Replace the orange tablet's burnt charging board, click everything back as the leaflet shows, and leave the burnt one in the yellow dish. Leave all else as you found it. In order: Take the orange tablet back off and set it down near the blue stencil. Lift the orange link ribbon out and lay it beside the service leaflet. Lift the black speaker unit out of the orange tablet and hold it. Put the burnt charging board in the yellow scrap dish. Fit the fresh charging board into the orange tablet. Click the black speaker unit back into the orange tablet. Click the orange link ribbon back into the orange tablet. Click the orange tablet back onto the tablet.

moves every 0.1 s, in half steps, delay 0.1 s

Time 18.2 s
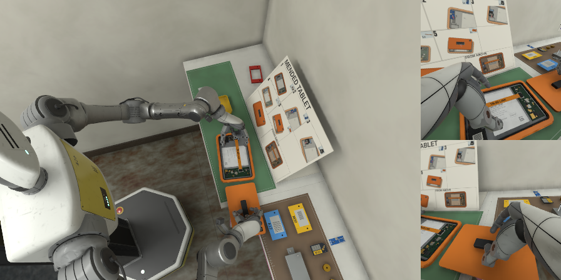C565 R518759295493577564599500510014t516529622i518573624m507547572r489545564e472709176 L510754360500582443400497495050t511495634i517404636m507453580r489456571e401741397

R497498578465506499500e580528609 Lt501497500m500499500
R495500578465506499500t500499500m500499505r500499503e572532620 Lt499500500m500499500r500501500
R495498578465506497500m500500502e566528630 Li500501500m500500499r500500499
R495500576467506496500r500500501e557522636 Lt500499500m500501500r500501500
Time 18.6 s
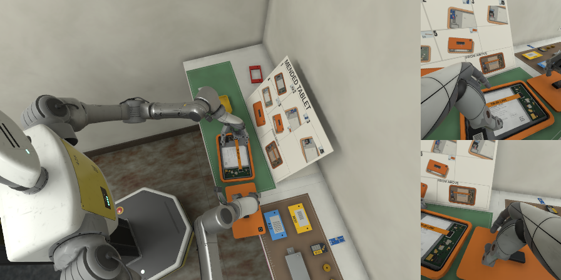C565 R517759310497590544600501505014t516530622i518573624m507547579r489544570e488714197 L510754361500582443400497495049t511494634i517405636m507453580r489456572e401741397

R495500578467506496500e550514641 Lt500499500r500500499
R495500570469506498500i500499500 Lm500500499
R495498560473506499500 Li500501500
R495498540481504498500 Lt500499500i499500500m500500501r500500501
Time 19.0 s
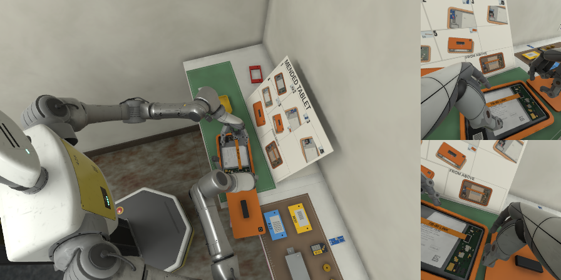C565 R517759325500598522600499501015t516529622i518573624m507547580r489544571e498718226 L510754361500582443400497495048t511494634i517406636m507453580r489457571e401741396

R497498517 Lt500500499i500501500m500500501r500500501
Lt500500499i500501500m499500500r500500499
R500498498500500500500 Lt499500500m500500498
Lt500499500i500499500m500500501r500500501
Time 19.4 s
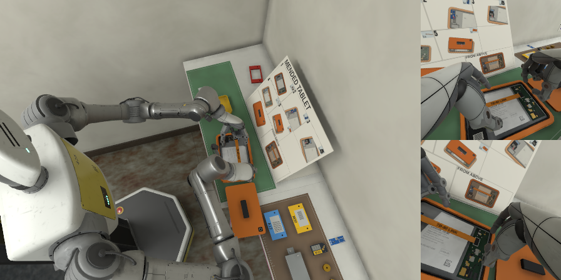C565 R516759330502599513600498499014t516529622i518572624m507547580r489544571e500718236 L510754361500582443400497495048t511494634i516406636m507453580r489457571e401741396

Lm500500501
Lt500499500r500500501
hold
R498498498
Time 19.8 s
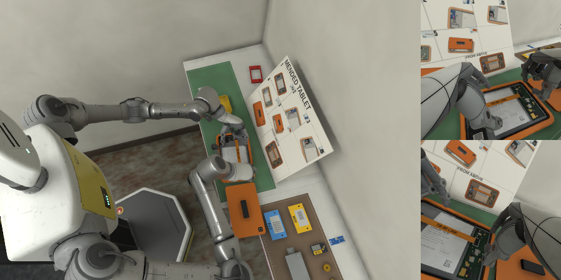C565 R517759330502599513600498499014t516529622i518572624m507547580r489544571e500718236 L510754361500582443400497495047t512493634i516406636m506453580r489457571e401741396

hold
R498498498
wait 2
R494504513t500503501i500497500 L498516490498498500500
R493512526t500501500i500498499 L497536482
R493518528m500500499r500500499 L495540485
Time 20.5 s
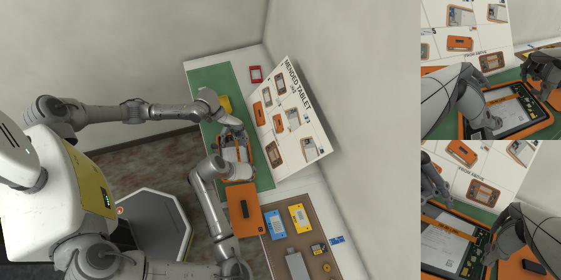C565 R516760332502599513600499499013t516530622i518571624m507547580r489544571e500718237 L510757359500582442400496494047t512493634i516406636m506453580r489457571e400742396

R494518524500498500500t500502500i500499500m500500501r500500501 L497532493
R495518515t500502500i500499500m500500499r500500499e499502515 L497522496
R497516505 L498514498
R498512498m500500501r500499500 L498508498
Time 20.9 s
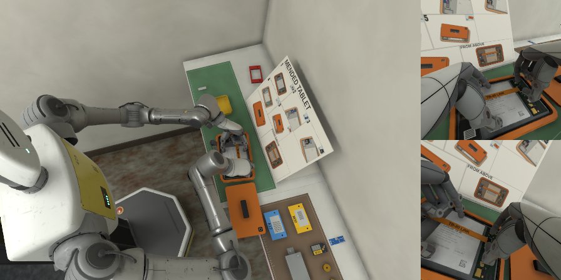C565 R515765336501599513600499500010t517532622i518570624m507547579r489544571e499720241 L510763358501582442400497494047t512493634i516406636m506453580r489457571e399744393

R500508498m500500501r500500501 L498510498
Rr500500501 L498512498
hold
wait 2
Li499499500
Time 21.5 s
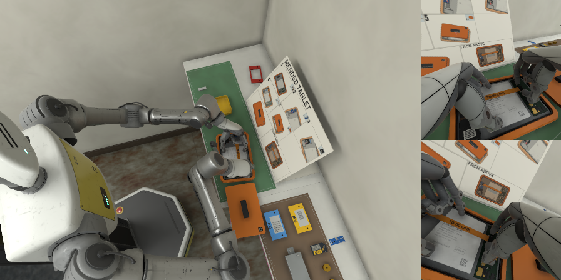C565 R515766336501599513600499500010t517532622i518570623m507547580r489543571e498721241 L510763358501582442400497494047t512493634i517406636m506453580r489457571e399744393

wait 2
R500500500t500503500i500497500 Li498499500
Rt501505500i501496500
Ri501496500
Rt501505500i501495500 L498512498t500500501
Rt501505500i500496500
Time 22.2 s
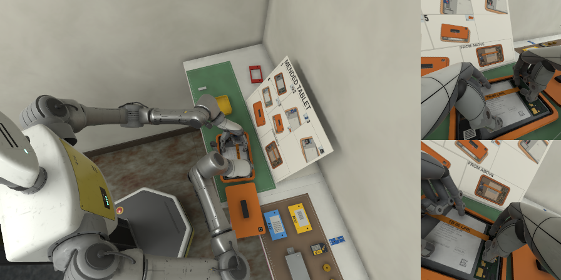C565 R515766336501599513600499500003t517536622i519566623m507547580r489543571e498721241 L510763358501582442400497494047t511493634i516406636m506453580r489457571e399744393

Rt501505500i500496500
Rt500501500i500499500 Li499500500
Rt500504498i500496498m500500498r500500498 Lm500500499
Rm500500496r500500497 Lr500500499
R500498500t501505498i501495498r500500497 Lm500500498
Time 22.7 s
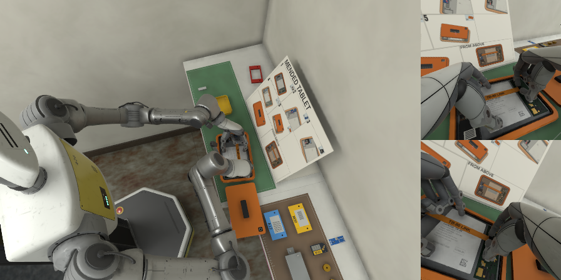C565 R515766336501599513600499500001t518538623i519564624m507547579r489544570e498721241 L510763358500582442400497494047t511493634i516406636m506453580r489457571e399744393

Rm500500497r500500497
Rm500500497r500500497
R500500500m500500497r500500497
R500502500
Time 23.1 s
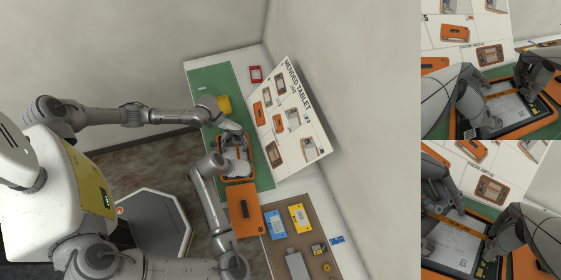C565 R515766336501599513600499500001t518538623i519564624m507547575r489544566e498721241 L510763358500582442400497494047t511493634i516406636m506453578r489457570e399744393

R498504500m500501498r500501498
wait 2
R500502500t501511497i501491496
R500500500t502518493i503484492
R500498500t503523490i504479488m500500498r500501498
R500498500t503523490m500500497
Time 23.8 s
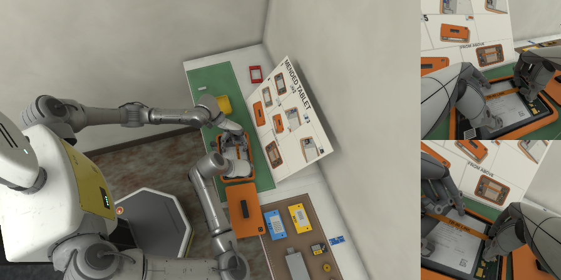C565 R515766336501599513600499500001t518539623i520564624m507548572r489545564e498721241 L510763358500582442400497494047t511493634i516406636m506453578r489457570e399744393

R500496500t503523489r500501498
Rt503523489m500500498r500501498
R500494500t503523489
Rt503524489
R498492500t503524489m500501499
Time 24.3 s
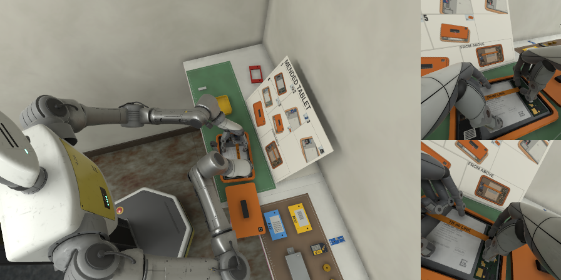C565 R515766336501599513600499500001t518538623i519563624m507548569r489546561e498721241 L510763358500582442400496494047t511493634i517406636m506453578r489457570e399744393

R498494498t503524489
R498494500t503524489
R500494500t503524489
Rt503523488
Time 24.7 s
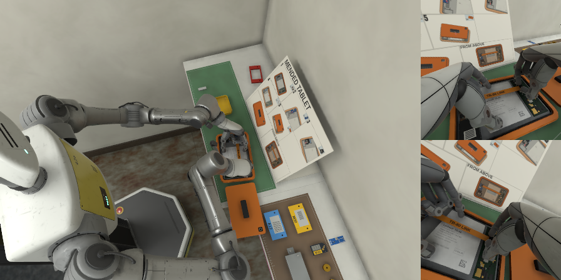C565 R515765336501599513600499500002t518538623i519563624m507549568r489546561e499720241 L510763358500582442400497494047t511493634i517406636m506453578r489457570e399744393

Rt503524488
Rt503524488
Rt503523489
R500494498t502522489i504480488 L496506499i499500500r500500499
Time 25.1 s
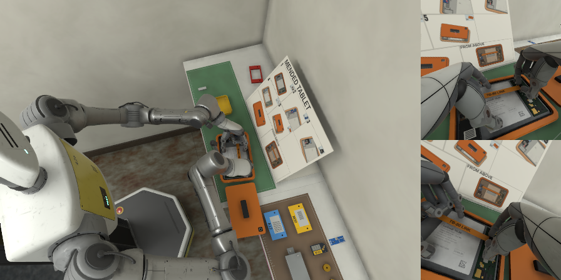C565 R515764336501599513600499500002t518538623i519563624m507549568r489546561e499720241 L510763358500582442400497494047t511493634i517406636m506453578r489457570e399744393

R505476493t502520491i504482490 L496474499t500501500i500499500
R513460481t502518492i503484491 L496438501502500500500t500503500i500497500m500500501r500500501
R528462458500498500500t502517493i503485492e518466456 L490418512510500500500t499504499i500496500m500500502
R547472436500494500500t502516493i503486492e517460429 L481426526522498500500
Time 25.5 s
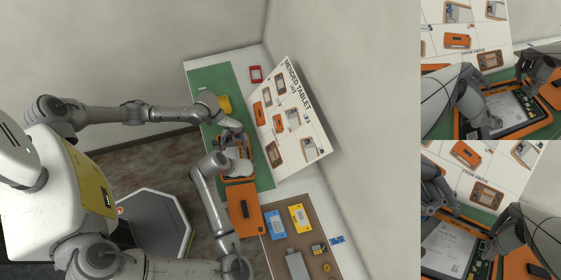C565 R518759334501599513600499500002t518538623i519563624m507549568r489546561e500719240 L509755358500583444400496494049t511494635i516404636m506453579r489457570e400743394

R555482426500494500500t502516493i503486493e509462419 L476452535531498500500i500498500
R558488423500494500500t501515493i502487493e500464418 L474480544537500501500
R557500426t501515494e495468422 L472492546537500503500
R557510426500496500500t501514494e492470426 L470494547537500503500
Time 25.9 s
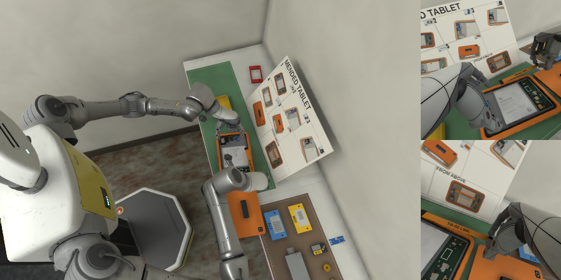C565 R528756320501599513600499504001t518539623i520564625m507549568r489546561e502710223 L505747366501592461400498492053t511497634i516402636m506453580r489457571e401737402

R555518428500494498500t501514494e487476431 L474496542533500502500
R552520431502494498500t501514494e484478440 L480496532527500501500
R540528443t501514494 L489496518516500501500
R529532460500498500500t501513494
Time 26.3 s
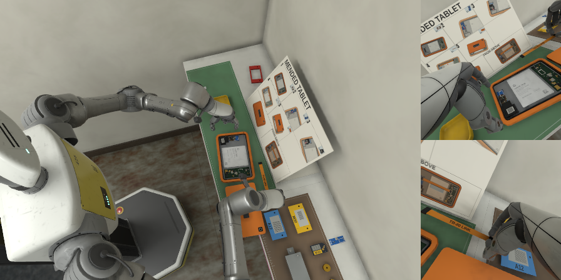C565 R541759305501599513600498508001t518539623i519564625m507549568r489546561e500704208 L500747376500599484400498491053t511497634i516402636m506453580r489457571e399734408

R515532481t501513494 L498500500
R503528495t501513494i502487493
R496520501t501514494
R496510501t501514494
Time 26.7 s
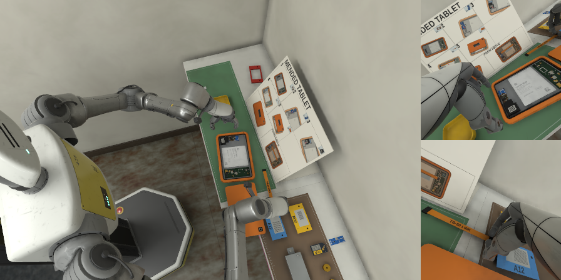C565 R545767299500599513600499509002t518538623i518564624m507549568r489546561e497705204 L500747377499599487400498491053t511497634i516402636m506453580r489457571e399733408

R498504500t501514494
Rt501514495
Rt501514494
Rt501514494
Rt501511496i502491496 L498504500t501497500
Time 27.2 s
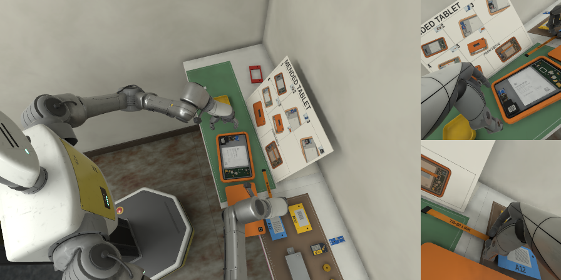C565 R545768299501599513600498509002t518538623i519563624m507549568r489546561e497706204 L499747377499599487400498491053t511497634i516402636m506453580r489457571e399733408

Rt500504499i500497499 L498526500t501494499i500504500
R496500501t500499500i500501500 L498548500t502491495i500507496
L498556500t503490492i500510493
R498498500t500498500i500501500 L498550498t503490490i500510490
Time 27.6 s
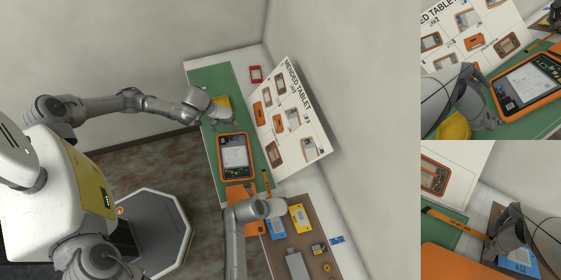C565 R545768299501599513600498509002t518538623i519564624m507549568r489546561e497706204 L500754377499599487400498491042t512489631i516408634m506453580r489457571e397735407

R498496500i500502500 L496528499t502490493i500510491
R498490500t499497500i499504500 L496508501t502492496i501510495
R494466503502500500500t499496500m500499504r500498504 Lt499501502i500500501
R488444512504500499500m500498508r500497507e512476500 Lt500497500i501504499m500500498r500500498
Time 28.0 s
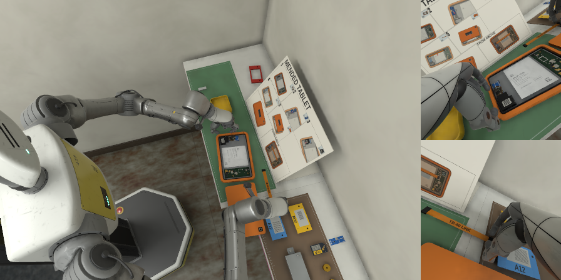C565 R545766299500599513600498509006t517535623i518567624m507549568r489546561e497706204 L499760377499599487400498491025t515478622i517421624m506453580r489457571e394738405

R468448535510500500500i500501500m500498508r500497507e510490510 Lt499505501i500502499m501500500r500500501
R450468559517500503500m500499507r500499506e505516524 Lt500500498i500501498m500500501r500500501
R440480571521500502500t500500499m500500505r500500504e498534531 Lt500499499i500501500m500500501
R439486573523500502500m500500502e495542536
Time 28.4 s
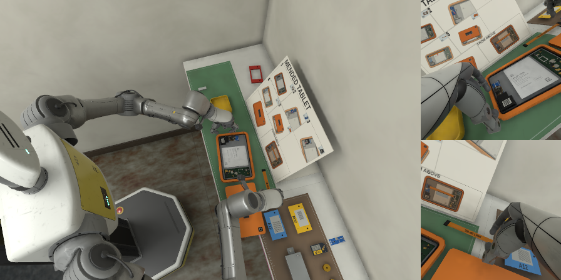C565 R538757308500597523600498509009t517533623i518569624m507547577r489543569e498705205 L499760377499599487400498491027t515480623i517422623m507453580r489457571e394738405

R439490573523500502500m500500502e491546538 Lt501497499
R437494573523500504500r500500501e490548541 Li500502499
R439498573523500504500 Lt500494499i500506498m500500498r500500498
R438506571523500502500 Lt500499500i499500500m500500501r499500500
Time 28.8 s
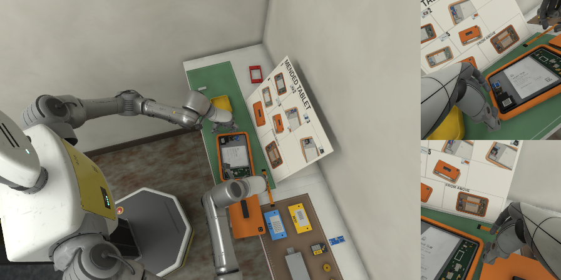C565 R524755325498592539600499508008t517533622i518569624m507547580r489543571e497714213 L499759377499599487400498491023t515477622i517424623m507453580r489457571e394738405

R438508571523500502500e477556547 Lt500499501i500498501m500500501r499500500
R440508571521500502500e477550547 Lm500500501r500500501
R449508561519500502500e475544541 Li500499500
R458508547515500501500
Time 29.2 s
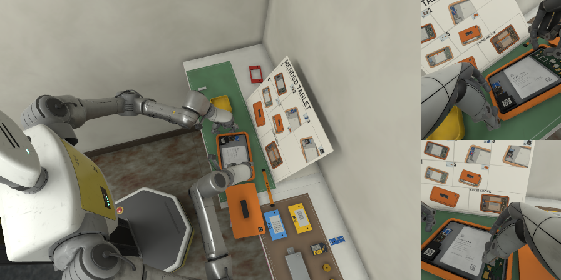C565 R513757339497586551600499508008t517533622i518569624m507547580r489543571e492726223 L499759377499599487400498491021t515476623i517423624m507453580r489457571e394738405

R476502525508500500500
R491498508
Lt500500499
hold
R500502500 L499500496
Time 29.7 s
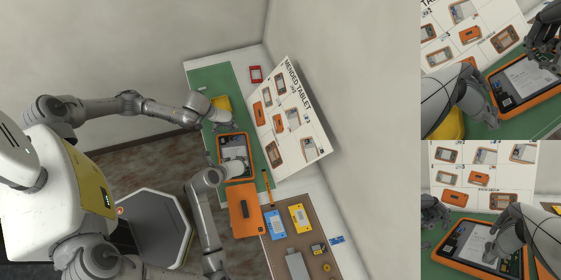C565 R508757346496582557600499508008t517533622i518569624m507547580r489543571e488731228 L499759377499599487400498491021t515475623i517423623m507453580r489457571e394738405

R498518509502500500500 L499506486
R497534515 L499512476
R498536513 L501516471500500498500
R499530506e493508503 L501518475
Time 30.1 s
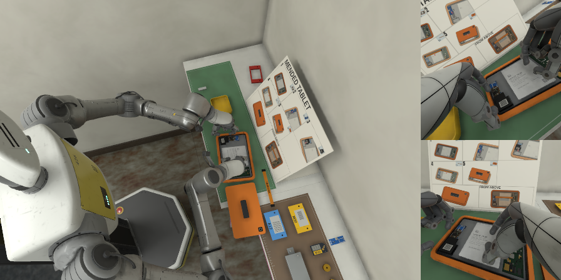C565 R508762348496582557600499508008t517533622i518569624m507547580r489543571e487733229 L499761374499599487400498491021t515475622i517423623m507453580r489457571e395739403

R498522500e496504499 L499518486
R498516498e496504499 L499516494
R498510500 L498512498
R498514498 L498508498
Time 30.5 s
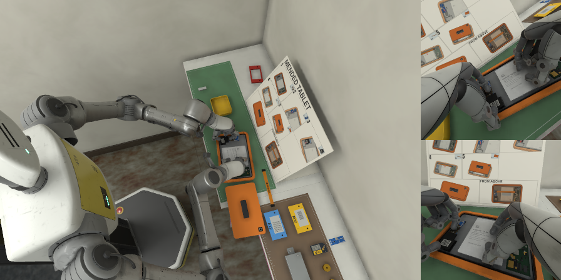C565 R508766348496581558600499508008t517533622i518569624m507547580r489543571e485735229 L500765371500599487400499491021t515475622i517423623m507453580r489457571e394741401

hold
Ri500499500m500500499r500500499 L500502500
hold
hold
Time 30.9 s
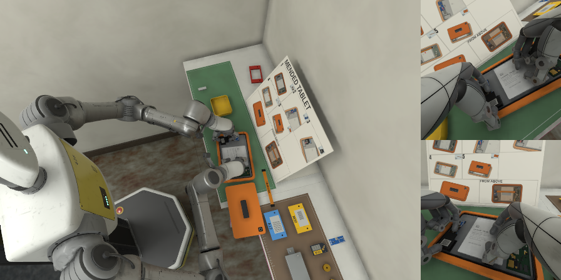C565 R508767348496581558600499508008t517533621i518568623m507547580r489543571e485735229 L500766371500599487400499491021t515475622i517423623m507453580r489457571e394742400

Rr500500499 Lt500499500i500502500
L500496500t501496500i501505500
hold
Lt500501500i501505500
Lt501492498i501507497m500500499r500500499
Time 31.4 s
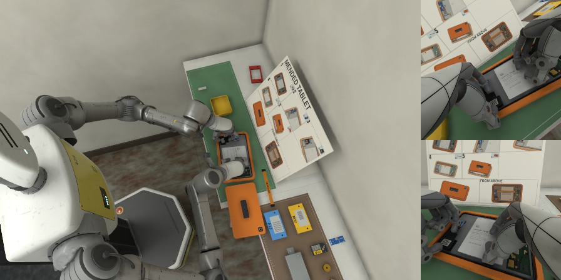C565 R507767348496581558600499508007t517533621i519568623m507547579r489543570e485735229 L500766371500599487400499491018t516474622i518428623m507453580r489457571e394742400

Lt502480494i503517492m500500497r500500497
L500502500t503467487i505528483m500500496
L500504500t504463485i506531480r500500497
Lt504462484i506533479m500500497r500500497
Lt504462484m500500497r500500497
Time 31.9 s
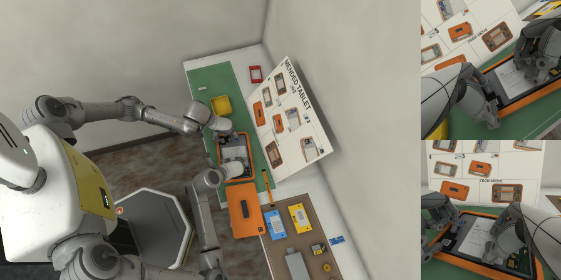C565 R507767348496581558600499508007t517534621i519568623m507547579r489543570e485735229 L500766371500599487400499491017t516474622i519428623m507453576r489457568e394742400

Lt504463484m500500497r500500497
Lt504463484m500500497r500499497
Lt504463484m500500497r500499497
Lt504463485i506532480m500500497r500499497
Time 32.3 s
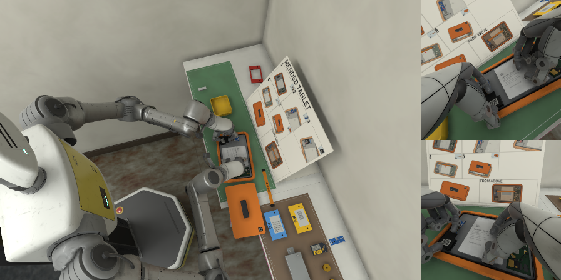C565 R507767348496581558600499508007t517534621i519568623m507547579r489543570e485735229 L500766371500599487400499491017t516474622i519428623m507453573r489456565e394742400

Lt504464485m500500497
Lt504464485m500499497r500499498
Lt504464484
Lt504464485m500499499r500498499
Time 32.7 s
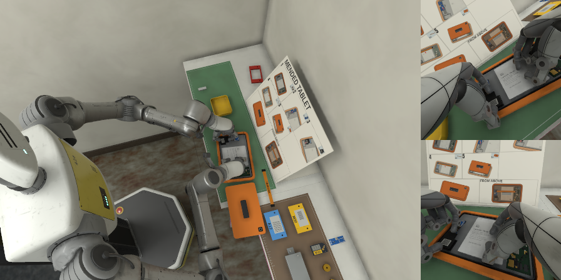C565 R507767348496581558600499508007t517534621i519568623m507547579r489543570e485735229 L500766371500599487400499491017t516474622i518428623m507452569r489455561e394741400

Lt504464485
Lt504464485
Lt504464485
Lt504464485
Lt504464485i506532481
Lt504464485
Lt504464485
Lt504464485i506531481
Lt504465485
Lt504465485
Lt504465486
Lt504465485
Lt504465485
Lt504465485
L500504500t504464484i506532480
R500514498 Lt505463484
R500516498 L500502500t505463484i507533479
R500518498 L500500500t504463484
R500520498 L500498500t505463484
R500522498 Lt505463484
L502496500t505463483
R500524498 L502494500t505463483
L502492500t505463483
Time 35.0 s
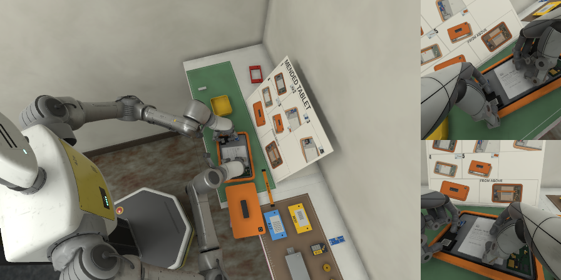C565 R507767349496581558600499508007t517533620i519567622m507547579r489543570e485735229 L499766371499599487400498492017t516473623i518428624m507452568r489453560e394741401

L502490500t505463483i507534478
L502488500t504463483
Lt504463482
L500494500500500500500t505463482
Lt504464482
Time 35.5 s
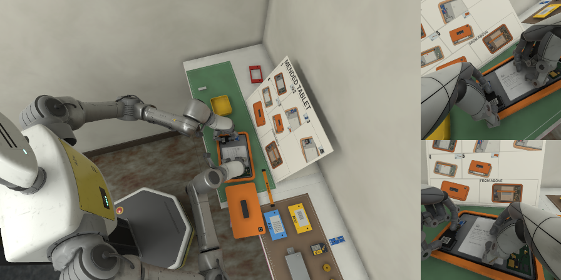C565 R508767348496581558600499508007t517533620i519567622m507547579r489543570e485735229 L500764371500599487400499491017t516472623i518427624m507452568r489453560e395741401

Lt504464482
Lt504464482
Lt504464482
L500502498t504464482
Lt504464482
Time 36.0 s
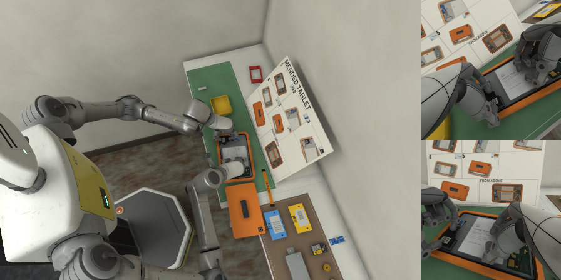C565 R508767348496581558600499508007t517534620i519567622m507547579r489543570e485735229 L500764371500599487400499492017t516472623i518427624m507452568r489453560e395741401

Lt504464482
Lt504464482
Lt504464482
Lt504464482
R498504498i499501501m500500499 L498488509498500500500t504469486i506531482m500499499
R498472498t499497502i499503501m500501500e513488504 L492464524496498499500t503474489i505526486r500500499
R500452512491500498500t499495502i499505501m500500501r500500501e530476527 L483456550493494497500t502478491i504523489
